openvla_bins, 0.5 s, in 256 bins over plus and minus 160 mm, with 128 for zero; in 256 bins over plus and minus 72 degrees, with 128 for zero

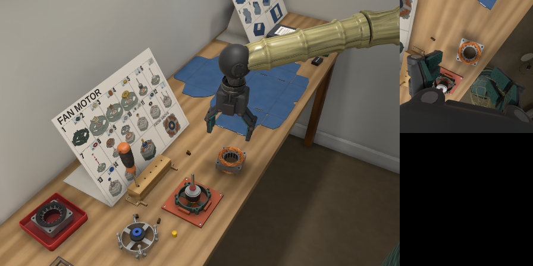R 87 -8 1139, -1 74 67, 95 21 -22, 100. Camera 921, 0 -74 -68

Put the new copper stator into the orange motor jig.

137 169 170 128 129 130 228
